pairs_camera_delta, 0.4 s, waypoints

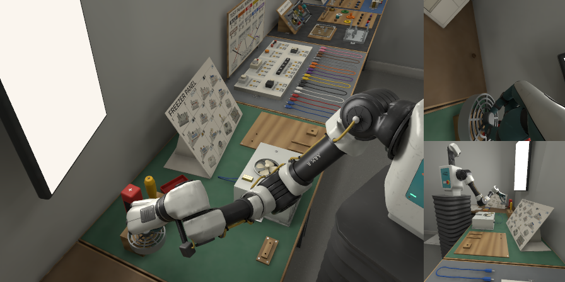R -172 229 902, -13 41 90, -97 12 -19, 9, tips 13 29 124, 16 61 125, 7 45 63, -10 43 56, -22 42 51. Base. Camera 927, -3 -76 -64

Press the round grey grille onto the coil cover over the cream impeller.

position x=+22 y=-3 z=+3 rotation rx=+0.1 ry=-2.1 rz=-2.4 grip=-9 thumb thumb_x=+2 thumb_y=+14 thumb_z=-4 index index_x=+2 index_y=-13 index_z=-4 middle middle_x=+0 middle_y=+0 middle_z=+0 ring ring_x=+0 ring_y=+0 ring_z=+0 little little_x=+0 little_y=+0 little_z=+1 | base forward=+0 left=+0 turn_left=+0.0
